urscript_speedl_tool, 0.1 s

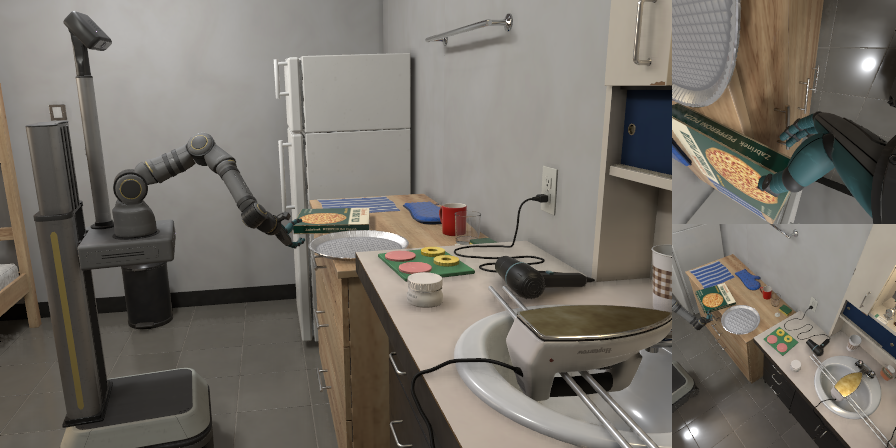R -135 475 1842, 61 -8 79, 5 100 7, 55, tips 13 6 104, 18 73 105, 3 73 105. Base. Camera 493, -1 24 97, 100 3 0

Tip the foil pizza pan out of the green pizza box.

speedl(in_tool([0.004, 0.004, 0.086, 0.00, 0.00, 0.00]), a=5)
rq_move(81)
set_thumb([0.000, 0.000, 0.000])
set_index([0.000, 0.000, 0.000])
set_middle([0.000, 0.000, 0.000])
set_base([0.000, 0.000, 0.00])
